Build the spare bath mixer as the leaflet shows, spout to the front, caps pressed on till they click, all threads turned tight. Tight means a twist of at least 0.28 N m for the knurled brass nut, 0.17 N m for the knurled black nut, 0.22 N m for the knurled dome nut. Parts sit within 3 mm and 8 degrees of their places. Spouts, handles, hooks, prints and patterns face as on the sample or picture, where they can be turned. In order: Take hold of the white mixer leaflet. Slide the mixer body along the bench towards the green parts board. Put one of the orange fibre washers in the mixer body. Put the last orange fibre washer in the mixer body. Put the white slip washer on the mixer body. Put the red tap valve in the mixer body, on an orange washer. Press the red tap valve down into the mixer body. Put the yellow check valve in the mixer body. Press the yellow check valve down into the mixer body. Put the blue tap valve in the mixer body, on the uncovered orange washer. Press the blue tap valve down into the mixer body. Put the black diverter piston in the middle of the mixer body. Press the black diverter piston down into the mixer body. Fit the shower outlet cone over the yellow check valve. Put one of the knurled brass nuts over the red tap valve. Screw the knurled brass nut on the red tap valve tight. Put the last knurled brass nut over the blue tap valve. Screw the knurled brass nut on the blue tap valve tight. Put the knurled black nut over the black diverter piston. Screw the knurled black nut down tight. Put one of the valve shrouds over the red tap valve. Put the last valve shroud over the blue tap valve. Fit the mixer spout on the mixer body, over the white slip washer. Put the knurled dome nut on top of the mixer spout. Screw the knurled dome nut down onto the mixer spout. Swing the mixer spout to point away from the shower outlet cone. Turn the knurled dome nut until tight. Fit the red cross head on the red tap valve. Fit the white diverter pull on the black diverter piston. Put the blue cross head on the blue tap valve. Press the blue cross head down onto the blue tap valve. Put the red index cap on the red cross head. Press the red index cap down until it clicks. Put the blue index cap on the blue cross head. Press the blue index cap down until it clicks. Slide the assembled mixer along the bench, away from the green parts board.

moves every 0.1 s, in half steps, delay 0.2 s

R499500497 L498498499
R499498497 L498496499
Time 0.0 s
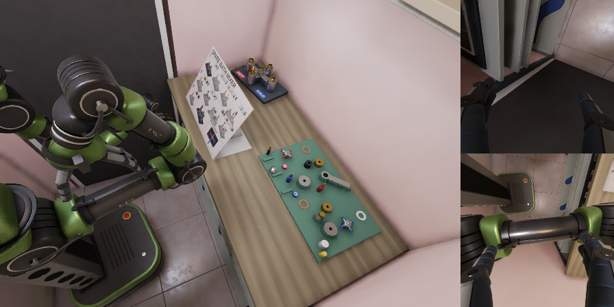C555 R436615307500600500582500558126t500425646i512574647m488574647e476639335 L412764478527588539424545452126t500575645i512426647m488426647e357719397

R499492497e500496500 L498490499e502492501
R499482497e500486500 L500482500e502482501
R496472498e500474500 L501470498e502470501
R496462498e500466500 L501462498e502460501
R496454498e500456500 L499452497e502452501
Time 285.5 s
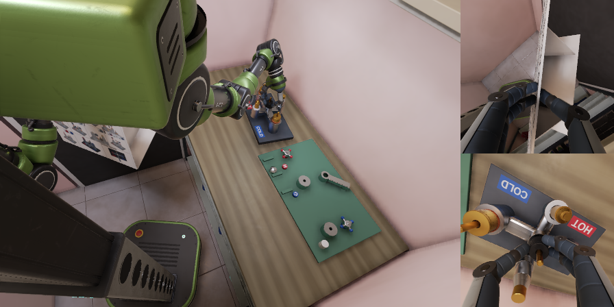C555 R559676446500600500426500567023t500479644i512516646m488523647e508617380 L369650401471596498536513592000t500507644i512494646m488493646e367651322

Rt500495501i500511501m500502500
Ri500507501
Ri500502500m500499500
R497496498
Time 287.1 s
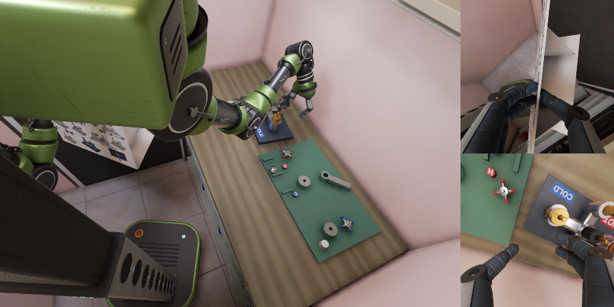C555 R583663420499600500425499567058t500462645i512537646m488536647e516625367 L369650401471596497536513592000t500507644i512494646m488493646e367651322

R576518343500498500500
R569520340
R561522337
R553526334500498497500
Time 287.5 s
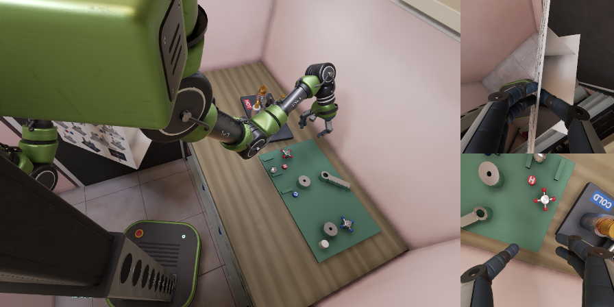C555 R597666395499600500425499566058t500462645i512537646m488537647e520631354 L369650401471596497536513592000t500507644i512494646m488493646e367651322

R544528332
R536530331500498497500
R526532331
R518534328500498500500
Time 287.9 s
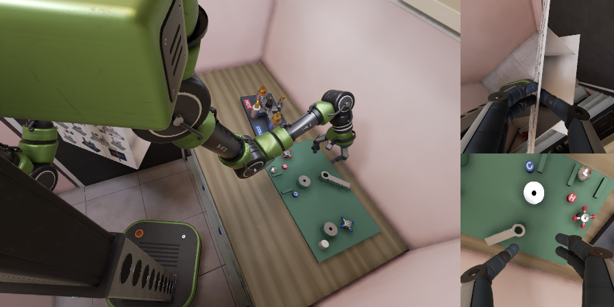C555 R606671368500600500424500565058t500462645i512537646m488537647e520637340 L369650401471596497536513592000t500507644i512494646m488493646e367651322

R508536328
R501538328
R491542331498498499500
R483542335
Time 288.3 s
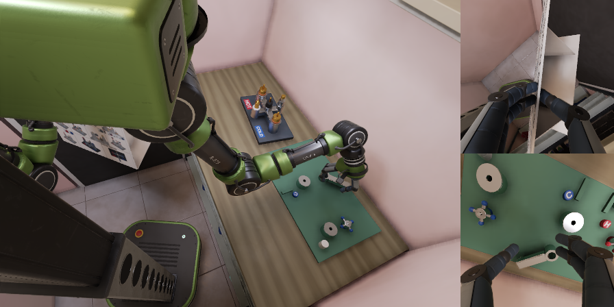C555 R610678336499600501424499565058t500462645i512537646m488537647e515642325 L369650401471596497536513592000t500507644i512494646m488493646e367651322

R480540357
R480534384
R485530425
R489526457
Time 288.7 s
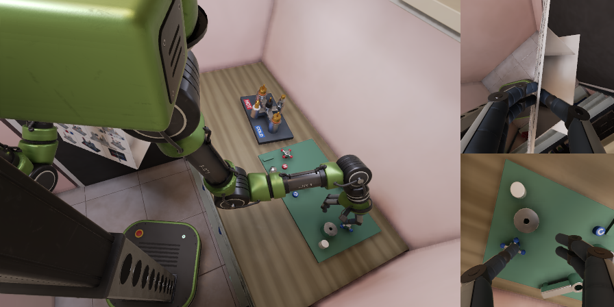C555 R608684314500600500423500564058t500462645i512537646m488537647e510645319 L369650401471596497536513592000t500507644i512494646m488493646e367651322

R494520481
hold
hold
R498498499501500498500
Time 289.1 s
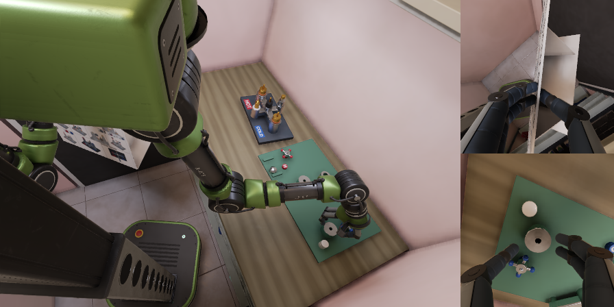C555 R606688306500600500423500564058t500462645i512537646m488537647e507646316 L369650401471596497536513592000t500507644i512494646m488493646e367651322

hold
hold
R498514499500498500500
R499528502500496500500
